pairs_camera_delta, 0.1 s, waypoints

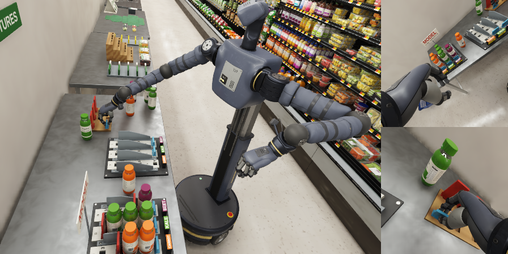R -498 -26 1400, -16 79 59, -97 0 -25, 7, tips 15 35 125, 24 56 126, 6 58 126, -10 40 66, -22 39 59. L 203 167 856, -15 79 59, 98 2 21, 18, tips 15 -30 124, 24 -64 125, 6 -63 125, -10 -41 66, -21 -39 59. Base. Camera 921, 16 -79 -59

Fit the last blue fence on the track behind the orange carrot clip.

R: position x=+0 y=+0 z=+0 rotation rx=-0.5 ry=+0.6 rz=+0.3 grip=-7 thumb thumb_x=+1 thumb_y=+13 thumb_z=-4 index index_x=-2 index_y=-8 index_z=-2 middle middle_x=+0 middle_y=-7 middle_z=-2 ring ring_x=+0 ring_y=+0 ring_z=-1 little little_x=+1 little_y=+0 little_z=-1 | L: position x=+1 y=+0 z=+0 grip=+1 thumb thumb_x=+0 thumb_y=+1 thumb_z=+0 index index_x=+0 index_y=+0 index_z=+0 middle middle_x=+0 middle_y=+0 middle_z=+0 ring ring_x=+0 ring_y=+0 ring_z=+0 little little_x=+0 little_y=+0 little_z=+0 | base forward=-1 left=+0 turn_left=-0.1
